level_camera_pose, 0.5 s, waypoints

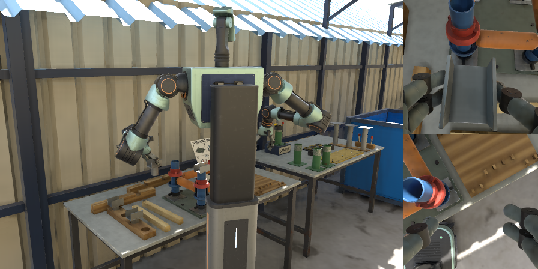R 363 508 1928, -8 96 28, 96 0 26, 73, tips 0 -46 145, 12 45 147, -12 45 147. L -261 559 1793, 45 80 40, 67 0 -74, 45, tips 0 30 145, 12 -32 146, -12 -32 147. Base. Camera 827, 0 22 98, 100 -1 0
R591627732492596528596500526073t500500500i500500500m500500500 L435640698545580540567500426045t500500500i500500500m500500500 B500500500

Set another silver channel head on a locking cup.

Rt500499500m500501500 L461624728545580540567500426031t500470488i500524493m500524493
